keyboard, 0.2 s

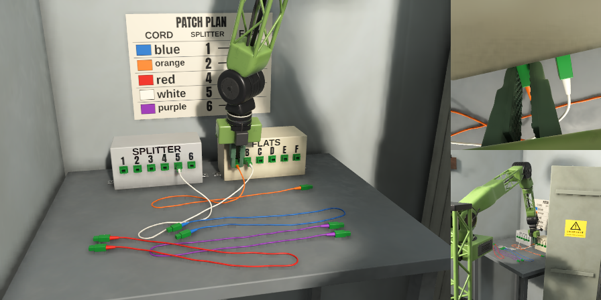R 26 393 1018, -5 98 21, 98 1 18, 11. Base. Camera 444, 0 32 95, 100 1 0

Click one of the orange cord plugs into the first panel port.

> z15
